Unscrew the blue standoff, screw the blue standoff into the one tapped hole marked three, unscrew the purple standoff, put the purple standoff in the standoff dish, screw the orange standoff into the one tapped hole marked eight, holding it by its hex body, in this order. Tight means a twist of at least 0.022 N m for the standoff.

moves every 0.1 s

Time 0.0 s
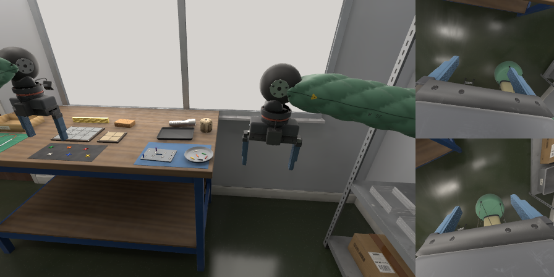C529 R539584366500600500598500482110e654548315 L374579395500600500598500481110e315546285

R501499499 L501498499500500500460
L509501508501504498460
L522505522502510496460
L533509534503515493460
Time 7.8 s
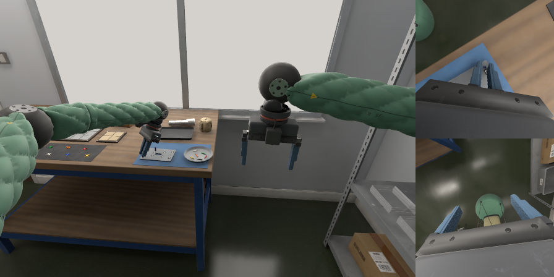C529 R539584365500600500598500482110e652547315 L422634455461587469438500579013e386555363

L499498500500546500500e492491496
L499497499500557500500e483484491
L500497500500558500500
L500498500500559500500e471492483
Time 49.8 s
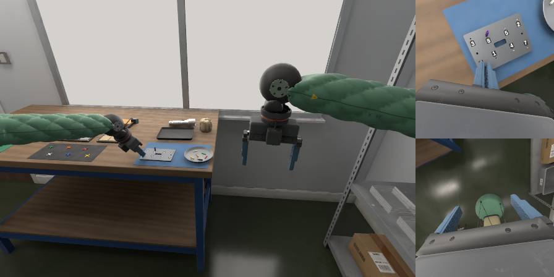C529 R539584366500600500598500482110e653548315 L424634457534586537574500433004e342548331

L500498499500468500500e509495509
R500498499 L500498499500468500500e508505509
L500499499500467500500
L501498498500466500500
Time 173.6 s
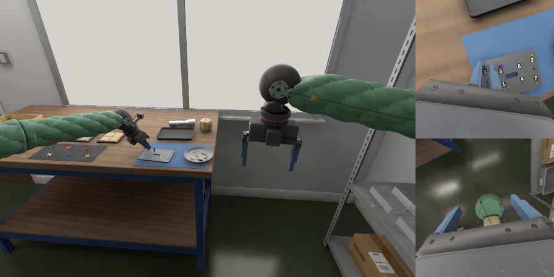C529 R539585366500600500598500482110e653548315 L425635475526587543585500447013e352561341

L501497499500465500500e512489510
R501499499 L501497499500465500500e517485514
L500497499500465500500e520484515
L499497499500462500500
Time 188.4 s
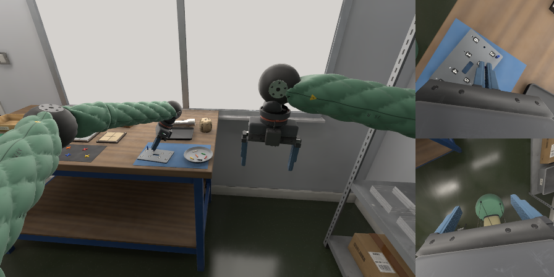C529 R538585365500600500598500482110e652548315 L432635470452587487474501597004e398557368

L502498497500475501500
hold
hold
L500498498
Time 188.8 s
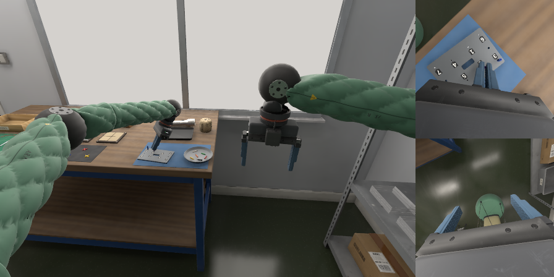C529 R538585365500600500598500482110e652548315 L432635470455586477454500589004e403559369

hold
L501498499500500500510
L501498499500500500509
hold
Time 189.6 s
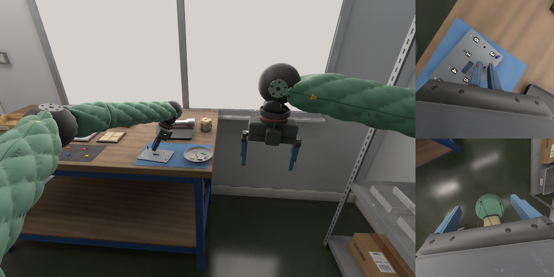C529 R538584365500600500598500482110e652547314 L432634470450586492484500599013e398556367

L500496499500556500500e467489488
L500498500500556500500e465489485
L501499501499555500500
L501499501499556500500e462501481
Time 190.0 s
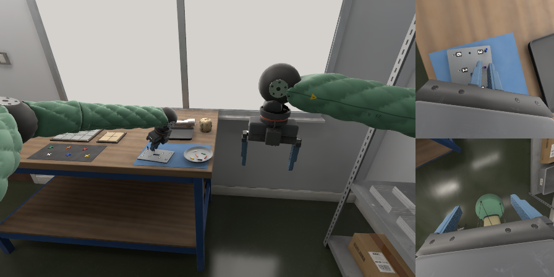C529 R538585365500600500598500482110e652547315 L432634471460586531562501579013e380550360

L501499500500556499500e460503478
L501499499500554499500
L501498499500550499500e473503483
L502497500500544499500
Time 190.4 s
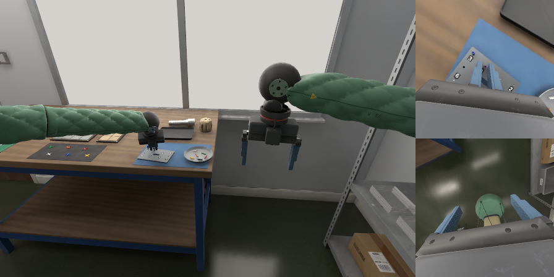C529 R539584366500600500598500482110e653548315 L433634471493587550599501513013e362549349

L502497500500540499500e487505491
L501500499500536499500
L500498499500534499500
L501498498500534500500
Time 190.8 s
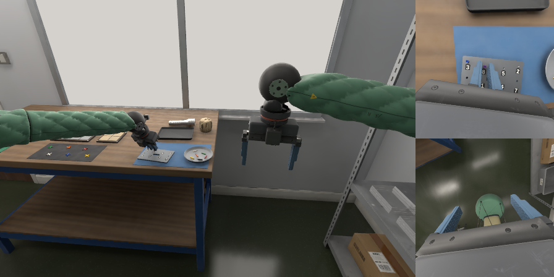C529 R539584366500600500598500482110e653547315 L433634471520587546592500460013e355551343

L501497499500534500500
L502498499500533500500
Re497504503 L502498498500534500500e508538507
L502498498500537500500e512551508
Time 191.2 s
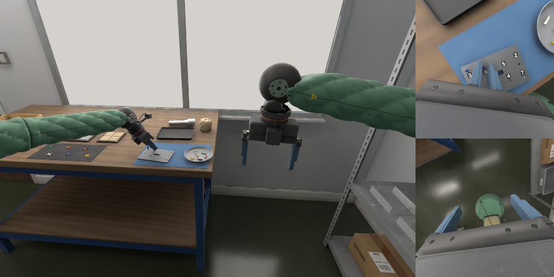C529 R539584366500600500598500482110e653547315 L434634471539587531561500421013e353561343

L500500498500538500500e520552513
L501499498500539500500e529545517
L502499497500543500500
L501499497500546500500
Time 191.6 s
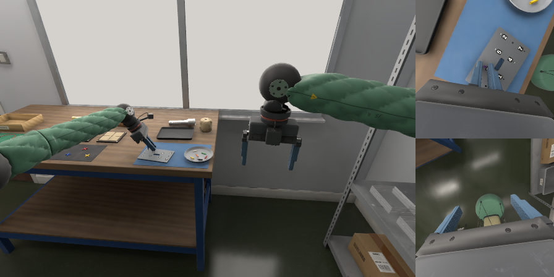C529 R539584366500600500598500482110e653548315 L434634470550587502504500400013e362578347

L502497498500548500500
L502497497500550500487
L501496497500538500500
L501496498500518501500
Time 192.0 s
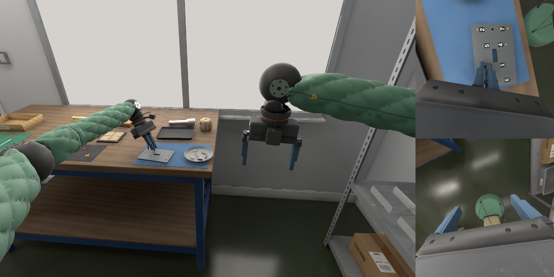C529 R539585365500600500598500482110e652547314 L433634470544586473447500415004e380579359

L499497498
hold
L502497499500486501500e500498500
R501499499 L502498500500466501500
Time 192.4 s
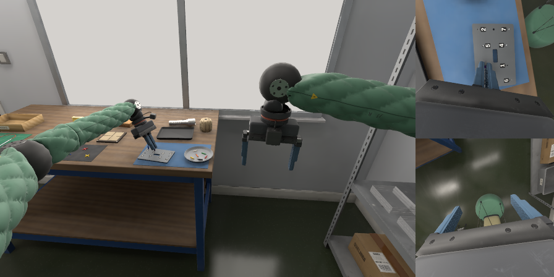C529 R539584365500600500598500481110e653547314 L434634470544586476452500412004e380578359

L499498500501453500500e458501476
L499497500501450499500e459489476
L500497500500450500500e467472480
L501497500500454500500e478462487
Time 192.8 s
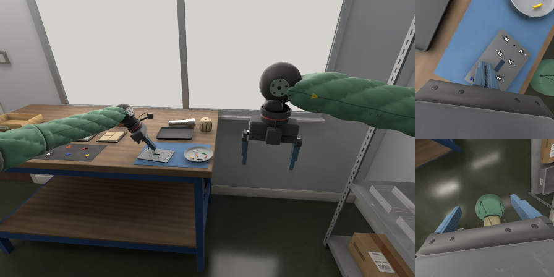C529 R539584365500600500598500482110e653547315 L434634471548587514528500404004e360571347

R502499500e496504504 L500497499500459500500e488466493
R501499499e496502504 L498497499499462500500
L498498499500464500500
L499498499500465500500
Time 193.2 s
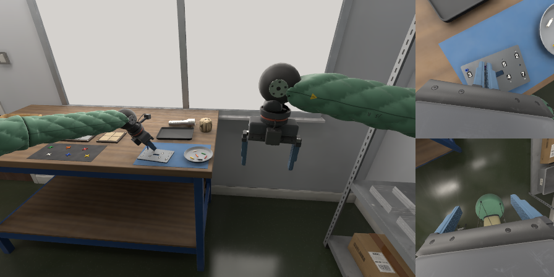C529 R539584366500600500598500482110e653547315 L433634471534586538574500433004e353558342

R501499499 L500497499500467500500e510484508
L501497499500467500500
L501497499500466500500
L501498499500465500500
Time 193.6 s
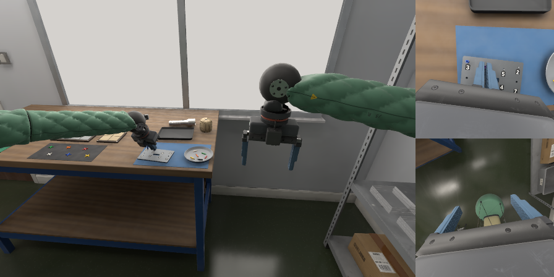C529 R539585366500600500598500482110e653548315 L433634471512586549597500476004e355551343

L500497499500463500500e524493518
L500497498500460500500
L501498498500458500500e535498525
L500498498500452500500
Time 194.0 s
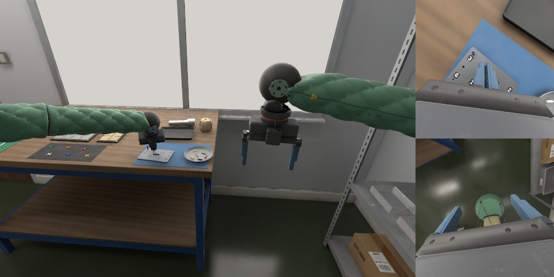C529 R539584366500600500598500482110e653548315 L432634471483586547594500534004e363548350

L500497498500446500500e552502533
L500497498499442500500
L501497497499442501500e560512532
L501498497500444501500e560515529
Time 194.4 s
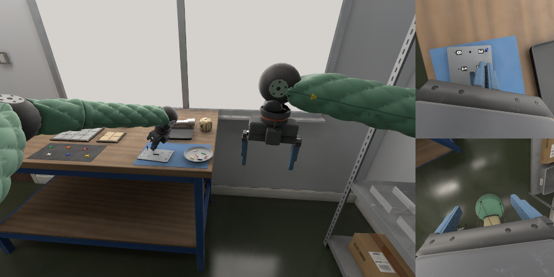C529 R539585366500600500598500482110e652548315 L432634470454587519538500592004e382549360

R500498498 L501497497500444501500
L501497496500442500500e559526523
L502497496500444500500e557527519
L502497496500462500500
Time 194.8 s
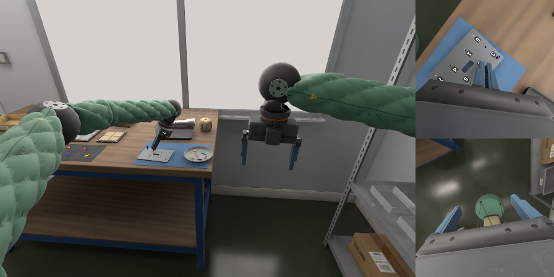C529 R538584365500600500598500482110e652547315 L432634470455587480460500591004e400555368

L502498497500484500500
hold
hold
L500497499500500500500
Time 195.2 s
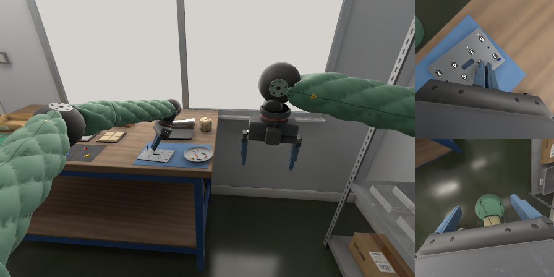C529 R538584365500600500598500482110e652547315 L432634470456587477454500589004e403556369

R501499499
L501498499
hold
hold
hold
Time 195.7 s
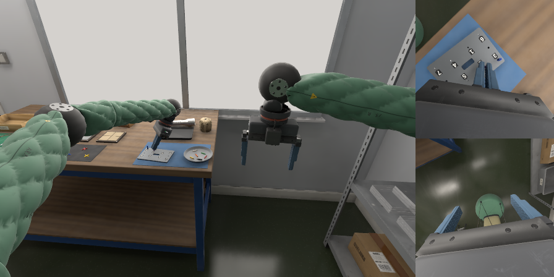C529 R538584365500600500598500482110e652547315 L432634470456587477454500589004e403556369

L500497498500500500510
L500497498500500500509
hold
hold
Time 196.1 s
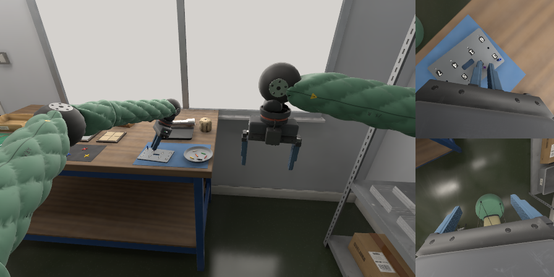C529 R538584365500600500598500482110e652547315 L432634470456587477454500589013e403556369

L500499499500508500500
L500499499500530500500
L500498500500548500500e477490492
L500497499500555500500
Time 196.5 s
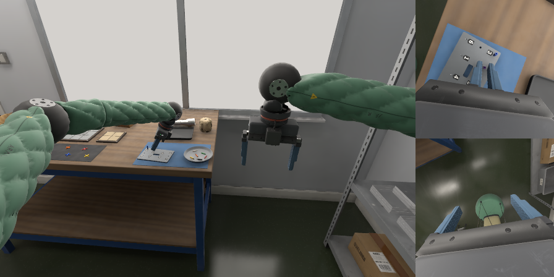C529 R538585365500600500598500482110e652547314 L432634470450587500502501600013e395553366

R500498498 L500497500500556500500e466490486
R500499499 L500499500500557500500
L501499501500557499500e461495480
L501500500500557499500
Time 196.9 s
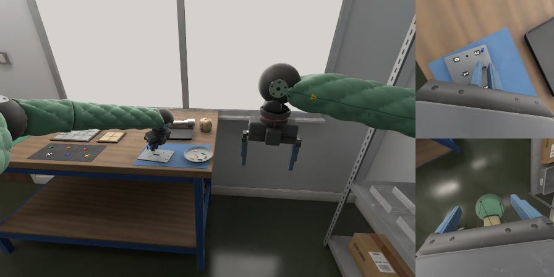C529 R539584366500600500598500482110e652547315 L432634471467587537575501566013e376547357

L502498500500555499500e464505479
L501498499500550500500e472501482
L502497499500545499500
L502498499500540499500e485508490
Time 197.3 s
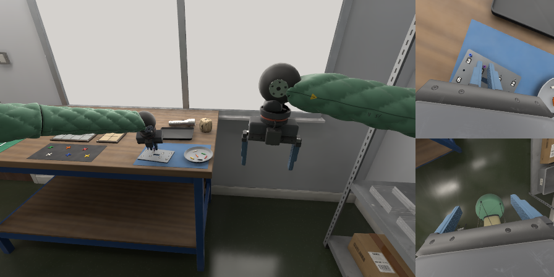C529 R539584366500600500598500482110e653547315 L433634471500587550600501499013e361547348

L500499500500536499500
L501498500500533499500
L501498498500533499500
L501497498500533500500e500517501
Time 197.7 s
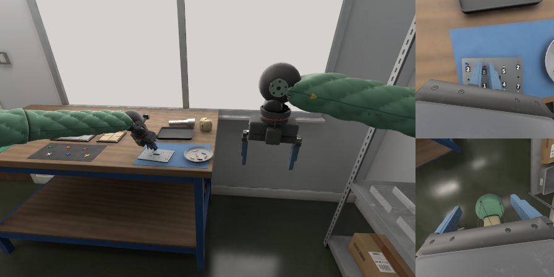C529 R539584366500600500598500482110e653547315 L433634471524587544587500452013e354551343

L501498499500534500500e504526505
Re497503503 L503497499500534500500e506539506
L502499498500535500500e511548509
L501499498500538500500e518551512
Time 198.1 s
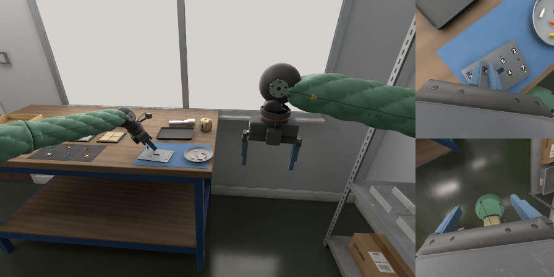C529 R539585366500600500598500482110e653548315 L434634471542587526552500415013e354565343

L501499497500539500500e527548517
L501500497500543499500
L501499497500545500500
L502498497501548500500
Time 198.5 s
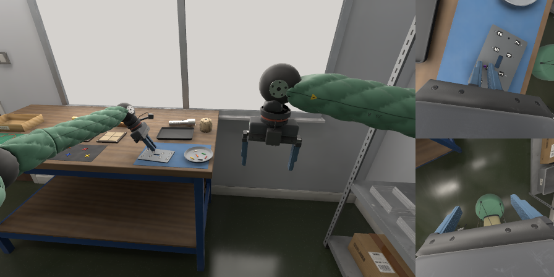C529 R539585366500600500598500482110e653548315 L434635470550587495491500400013e365577350

L502497497501550500500
L501496498500542500487
L501496498500522501500
hold
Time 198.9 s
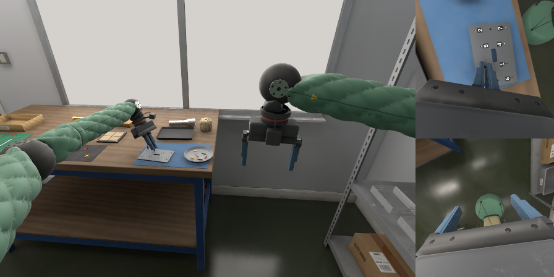C529 R539585365500600500598500481110e652547314 L433634470543586473446501416005e381578359

hold
L501497499500500501500
R501499499 L501498499
L502498499500490501500e504498503
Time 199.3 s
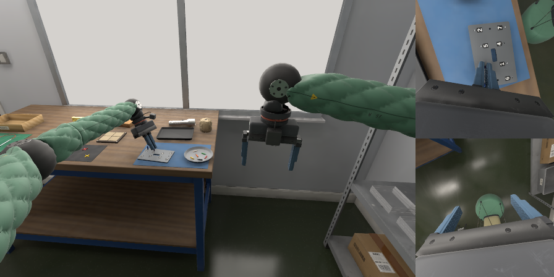C529 R539585365500600500598500481110e653547315 L433634470542586473446500416004e382578360

R501499499 L501498499500470500500
L500498499501455500500e460502478
L499498499500449500500e459492476
L500498500500449500500e467476481
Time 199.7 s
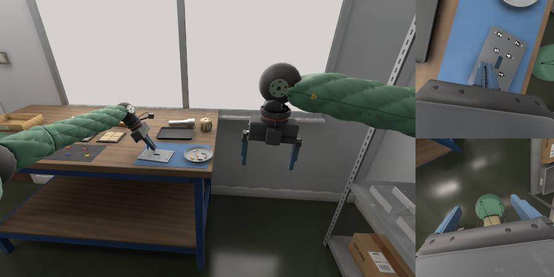C529 R539584365500600500598500482110e653547315 L434634470550587505509500400004e364574350

L501498500500454500500e478476487
L501498499500459500500
R502499499 L500498499500462500500e492489495
R501499499 L499498499500463500500
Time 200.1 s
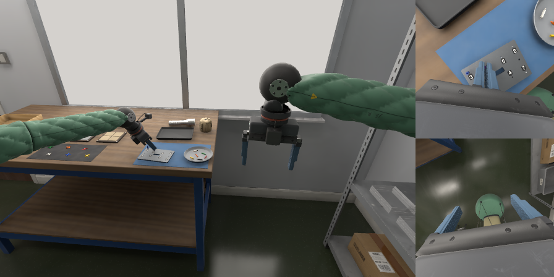C529 R539584366500600500598500482110e653547315 L433633471538587532564501423004e353564343

L500498499500465499500e502486502
L500498499500465499500
L500498499500465500500e512487510
L500498498499465500500e516488513
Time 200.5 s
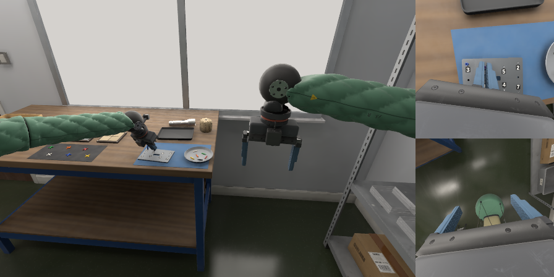C529 R539585366500600500598500482110e653548315 L433634471518586547594500465004e353558342

R501498499 L500498498499465500500
L500498499500463500500e524494519
L501498499500459500500
L501498498500457500500e535497525
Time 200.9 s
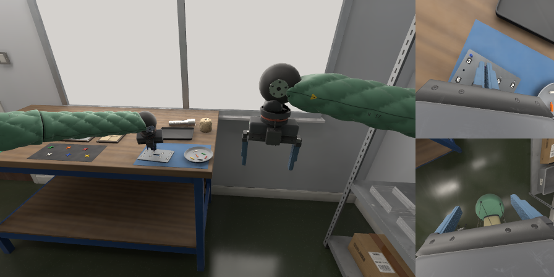C529 R539585366500600500598500482110e653548315 L433634471494587550599500513004e359553347

L500498498500452501500
L500498498500447500500e550503532
L501498498500444500500
L501498498500444500500e558511531
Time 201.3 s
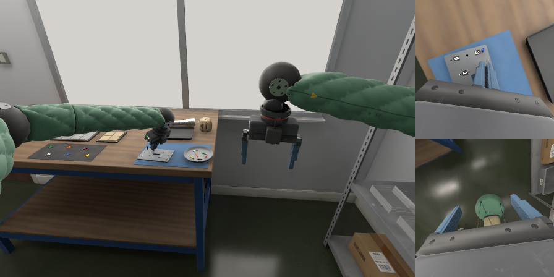C529 R539584366500600500598500482110e652547315 L432634471458587527554500584004e375552358

L501498497500443501500
L501498497500443500500e559521526
L501498497500443500500
L501498497501445500500
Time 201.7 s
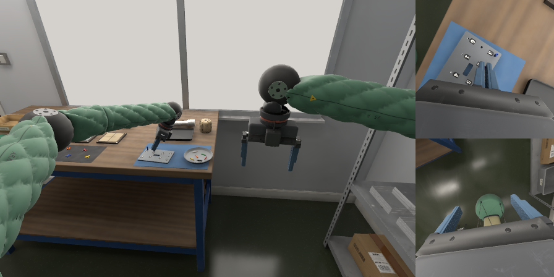C529 R538586365500600500598500482110e652548315 L432635470452587487474501597004e395559367

L502499496500465501500e542519512
L501498497500486501500
hold
hold
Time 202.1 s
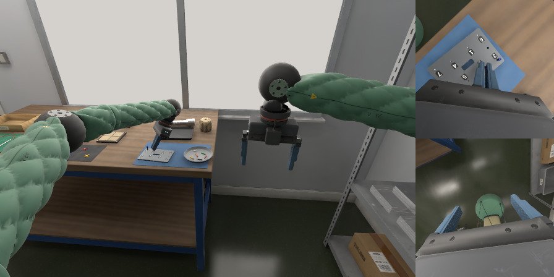C529 R538584365500600500598500482110e652547315 L432634470456586477453500588004e402561369

hold
hold
L501498499500500500510
L501498499500500500509
